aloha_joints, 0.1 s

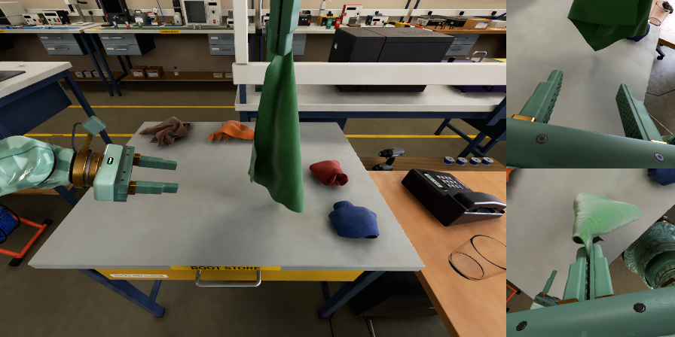R joints 148 11 -98 72 164 -122 140, 510 -39 1214, 21 0 -98, -59 -80 -13, 2. L joints 97 76 -93 120 144 -36 -49, 488 176 975, 29 -86 -42, -95 -31 -2, 60. Torso joints 231. Base. Head 0 43. Camera 196 0 1270, 73 0 -68, 0 -100 0
[1.701, 1.319, -1.621, 2.101, 2.519, -0.636, -0.858, 0.55, 2.583, 0.192, -1.716, 1.249, 2.859, -2.138, 2.447, 0.02, 0.231, 0.000, 0.000, 0.000, 0.000, 0.752]

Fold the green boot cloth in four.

[1.701, 1.319, -1.621, 2.101, 2.519, -0.636, -0.858, 0.55, 2.583, 0.192, -1.716, 1.248, 2.860, -2.139, 2.448, 0.01, 0.231, 0.000, 0.000, 0.000, 0.000, 0.753]
